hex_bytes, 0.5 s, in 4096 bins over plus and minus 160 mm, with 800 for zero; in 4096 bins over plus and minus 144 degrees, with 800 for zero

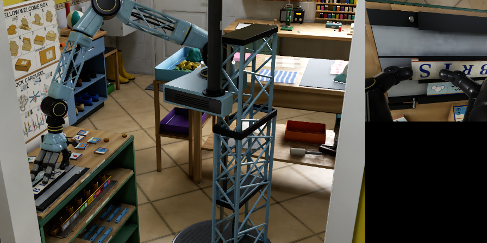R -529 947 1677, -4 99 -12, -34 -13 -93, 49, tips 0 -37 159, 30 125 157, 0 35 160, -30 124 157. Base. Camera 978, 0 40 92, 100 1 0

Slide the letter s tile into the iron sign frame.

800967829800800800AD9800800800800800800800800800800800800800800800
